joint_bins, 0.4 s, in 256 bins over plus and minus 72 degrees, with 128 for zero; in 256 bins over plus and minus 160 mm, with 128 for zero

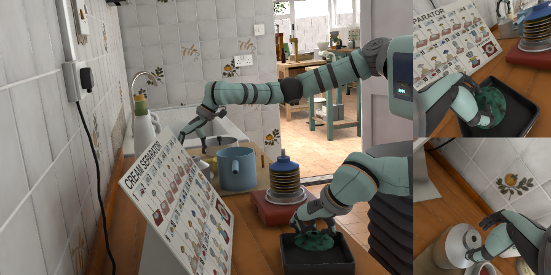R joints 63 35 -38 60 65 -78 50, 669 -229 148, 0 0 -100, 100 0 0, 55, tips 13 6 105, 20 73 105, 6 74 105. L joints 28 64 -35 98 101 -58 21, 460 263 65, -18 -32 -93, -91 42 3, 18, tips 14 -18 91, 14 -59 92, 5 -38 53. Torso joints 376. Base. Camera 747 1065 502, -9 -97 -23, -99 12 -10

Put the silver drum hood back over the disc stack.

126 126 127 126 125 132 127 135 128 132 128 128 123 128 128 123 128 128 128 128 128 128 128 128 8 128 128 128 128 128 128 128 128 128 128 128 128 128
